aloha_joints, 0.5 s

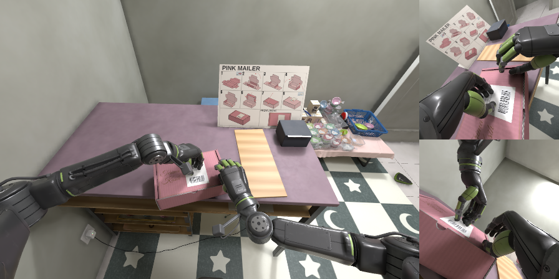R joints 35 36 -84 109 123 52 -78, 452 -13 893, 72 32 -62, 56 25 79, 15, tips 15 35 123, 21 64 125, 4 64 125, -12 65 121, -27 67 109. L joints 51 40 -67 106 48 -56 29, 464 77 889, 0 -9 -100, -81 58 -6, 17, tips 14 -32 124, 21 -64 126, 4 -64 125, -13 -65 122, -27 -67 109. Torso joints 455. Base. Head 3 46. Camera 76 3 1430, 71 4 -71, 5 -100 0
[0.886, 0.706, -1.176, 1.855, 0.835, -0.970, 0.498, 0.18, 0.014, -0.032, 0.124, 0.021, -0.064, 0.126, 0.004, -0.064, 0.125, -0.013, -0.065, 0.122, -0.027, -0.067, 0.109, 0.605, 0.624, -1.474, 1.903, 2.144, 0.913, -1.363, 0.15, 0.015, 0.035, 0.123, 0.021, 0.064, 0.125, 0.004, 0.064, 0.125, -0.012, 0.065, 0.121, -0.027, 0.067, 0.109, 0.455, 0.000, 0.000, 0.000, 0.050, 0.800]

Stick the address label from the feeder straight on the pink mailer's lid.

[0.828, 0.718, -1.182, 1.988, 0.731, -1.030, 0.611, 0.28, 0.018, -0.023, 0.126, 0.021, -0.065, 0.125, 0.004, -0.064, 0.125, -0.012, -0.065, 0.122, -0.027, -0.067, 0.109, 0.607, 0.622, -1.473, 1.905, 2.154, 0.917, -1.372, 0.29, 0.015, 0.022, 0.126, 0.021, 0.064, 0.125, 0.004, 0.064, 0.126, -0.012, 0.065, 0.121, -0.027, 0.067, 0.109, 0.455, 0.000, 0.000, 0.000, 0.051, 0.800]
